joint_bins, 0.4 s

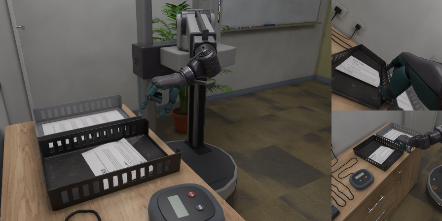R joints 28 81 59 -68 -66 89, 514 -448 892, -5 -49 -87, -9 -86 49, 30, tips 15 14 122, 15 81 123, 7 36 87, -9 32 78, -18 32 70. Torso joints 592. Camera 1230 -770 1216, -82 42 -39, 46 89 -1

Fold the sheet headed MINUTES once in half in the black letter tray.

120 131 125 127 119 128 81 128 128 128 128 128 128 128 128 128 128 128 128 128 128 128 128
